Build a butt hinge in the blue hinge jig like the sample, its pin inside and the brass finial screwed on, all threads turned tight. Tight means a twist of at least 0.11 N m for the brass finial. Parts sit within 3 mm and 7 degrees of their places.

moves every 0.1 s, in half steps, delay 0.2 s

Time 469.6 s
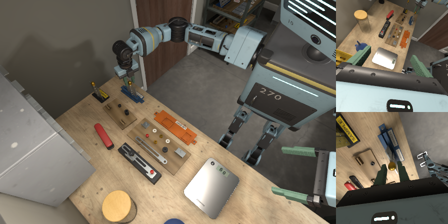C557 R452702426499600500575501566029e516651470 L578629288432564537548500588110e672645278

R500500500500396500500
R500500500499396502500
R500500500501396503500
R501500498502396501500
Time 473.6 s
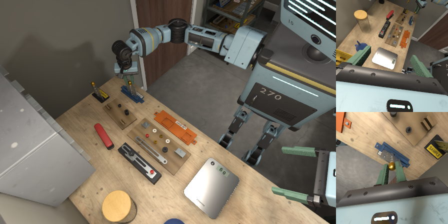C557 R452702426500600500400500499019e516653469 L578629288432564537548500588110e672645278

R500502500500602500500
R500502500498604499500
R500502500498602499500
R499502497500602500500
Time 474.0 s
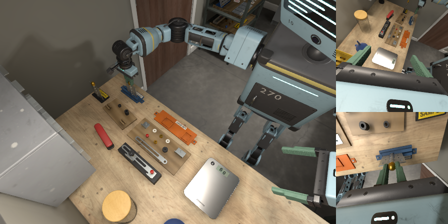C557 R452702426499600500428500570019e516652470 L578629288432564537548500588110e672645278

R499502497500602500500
R498502499498604499500
R500502500498604499500
R500502500498604499500
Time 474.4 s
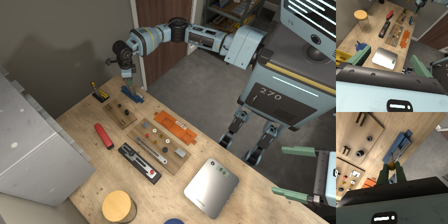C557 R452702426499600500497500600019e516652470 L578629288432564537548500588110e672645278

R498502499498602499500
R498502499498604499500
R499502497500604500500
R499502497500602500500
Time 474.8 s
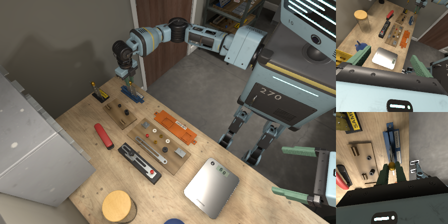C557 R452702426499600500568500573019e516652470 L578629288432564537548500588110e672645278

R498502499497604501500
R498502499497606501500
R500502500500606500500
R500502500500598500500
